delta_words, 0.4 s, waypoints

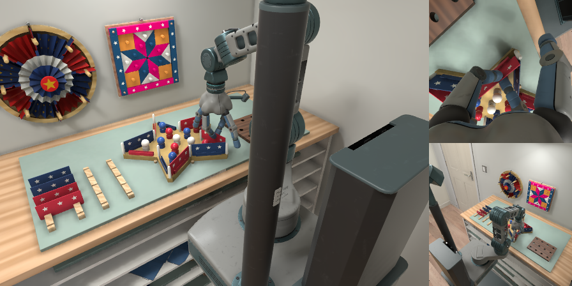R -2 543 890, -2 100 -2, -69 -2 -72, 0, tips 0 -7 156, 98 0 156, 0 7 156, -98 0 156. Base. Camera 630, -1 55 84, 100 1 0

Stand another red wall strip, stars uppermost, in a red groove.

R down 16 tipaway 0 open 1t500521485i500500500m500468474r500500500 B500500500
